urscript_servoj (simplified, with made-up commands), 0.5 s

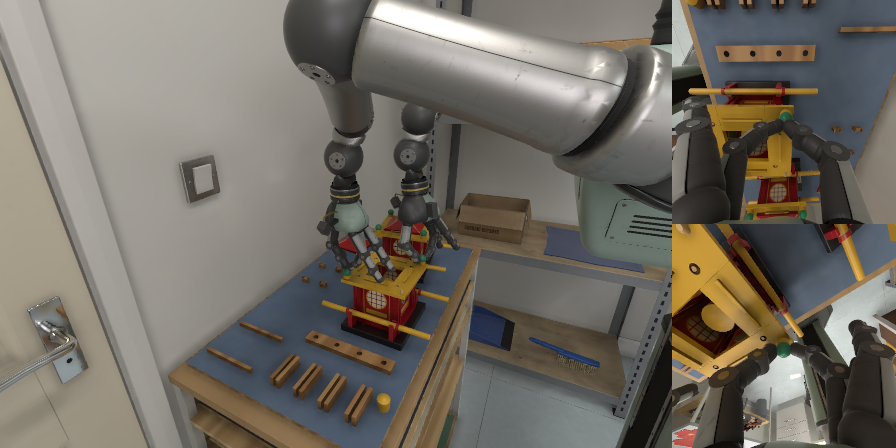R joints 110 18 -115 116 -62 18 -53, 393 -38 170, -16 4 -99, -50 -87 4, 12, tips 0 -16 144, 23 79 145, 0 14 146, -23 87 141. L joints 113 19 -120 102 -64 17 -14, 518 90 183, 0 0 -100, 100 -9 0, 0, tips 0 8 144, 23 -91 138, 0 -7 146, -23 -94 137. Torso joints 790. Base. Camera 188 670 556, 48 -79 -39, -86 -51 -5
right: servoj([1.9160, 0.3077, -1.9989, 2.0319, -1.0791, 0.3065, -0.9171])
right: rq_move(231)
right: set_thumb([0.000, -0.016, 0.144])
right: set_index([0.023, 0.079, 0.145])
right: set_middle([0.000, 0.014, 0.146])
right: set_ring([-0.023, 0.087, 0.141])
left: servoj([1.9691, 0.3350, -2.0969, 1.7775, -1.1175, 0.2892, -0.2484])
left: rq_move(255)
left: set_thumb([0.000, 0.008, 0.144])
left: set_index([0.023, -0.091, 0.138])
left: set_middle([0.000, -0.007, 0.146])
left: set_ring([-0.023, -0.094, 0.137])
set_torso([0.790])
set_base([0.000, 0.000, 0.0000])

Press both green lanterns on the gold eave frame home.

right: servoj([1.9031, 0.3043, -2.0057, 2.0273, -1.0742, 0.2933, -0.9198])
right: rq_move(255)
right: set_thumb([0.000, 0.003, 0.136])
right: set_middle([0.000, -0.014, 0.131])
right: set_ring([-0.023, 0.090, 0.140])
left: servoj([1.9597, 0.3331, -2.1007, 1.7736, -1.1130, 0.2816, -0.2499])
left: set_thumb([0.000, 0.005, 0.143])
left: set_index([0.023, -0.096, 0.134])
left: set_middle([0.000, -0.002, 0.144])
left: set_ring([-0.023, -0.096, 0.135])
set_base([0.000, 0.000, -0.0001])
